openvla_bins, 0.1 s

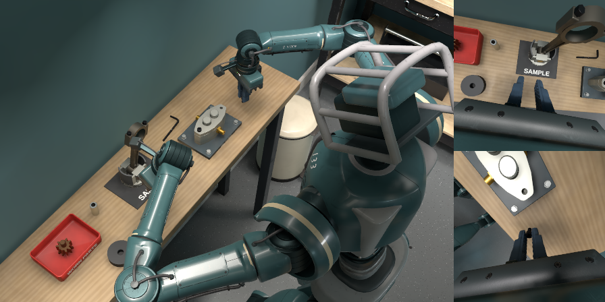R 50 -166 1646, -4 59 81, -54 -69 48, 12. L -195 66 1391, -39 26 88, 65 -60 46, 22. Base. Camera 1320, 4 -58 -81

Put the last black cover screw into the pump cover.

126 126 124 130 107 99 0 128 128 128 128 128 128 51 128 128 128
